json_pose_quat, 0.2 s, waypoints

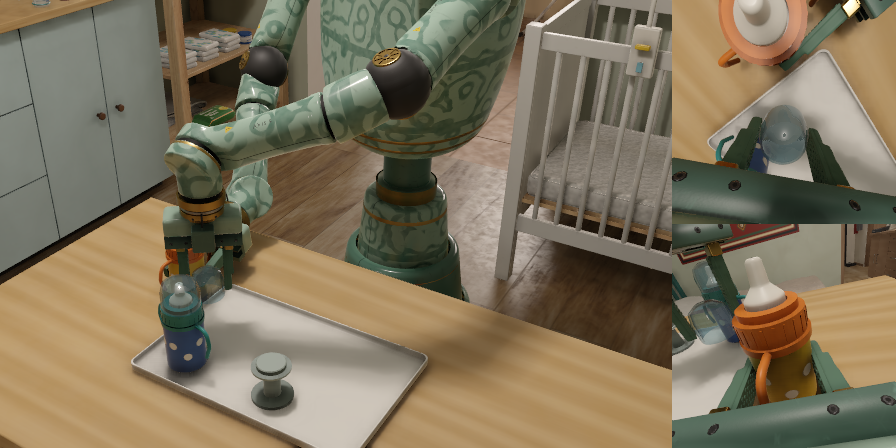R 538 76 44, 86 47 -20, 48 -88 0, 53. L 548 174 86, 2 0 -100, -88 47 -1, 51. Base. Camera 979 1089 763, -51 -70 -50, -81 59 1
{"right": {"position": [0.538, 0.076, 0.044], "rotation": [0.157, -0.749, -0.194, -0.614], "gripper": 0.053}, "left": {"position": [0.548, 0.174, 0.086], "rotation": [0.007, -0.515, 0.857, -0.004], "gripper": 0.051}, "base": [0.000, 0.000, 0.000]}

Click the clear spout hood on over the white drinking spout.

{"right": {"gripper": 0.043}, "left": {"position": [0.547, 0.163, 0.141], "rotation": [0.000, -0.515, 0.857, -0.001], "gripper": 0.041}}
